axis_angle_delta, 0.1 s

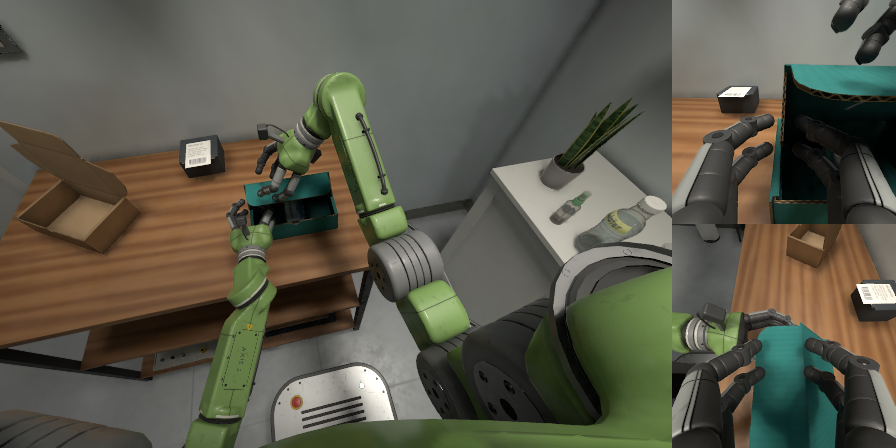R 551 46 1007, 5 64 -77, 100 1 8, 47, tips 19 -32 146, 18 31 146, -18 31 147, -18 -31 147. L 569 109 908, 99 0 -14, 0 -100 -1, 22, tips 18 19 146, 18 -19 146, -18 -20 146, -18 18 146. Base. Head -12 56. Camera 103 -15 1473, 54 -12 -83, -21 -98 0

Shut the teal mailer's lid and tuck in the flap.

right position: -0.1 0.0 0.0; gripper: 4.7; index: 0.0 0.1 0.0; middle: 0.0 0.0 0.0; ring: 0.0 0.0 0.0
left position: -3.5 0.3 0.6; rotation: 0.73 0.68 0.00 4.3; gripper: 5.3; thumb: 0.0 1.7 0.0; index: 0.0 -1.8 0.0; middle: 0.0 -1.9 0.0; ring: 0.0 1.8 0.0
base: 0.0 0.0 0.0
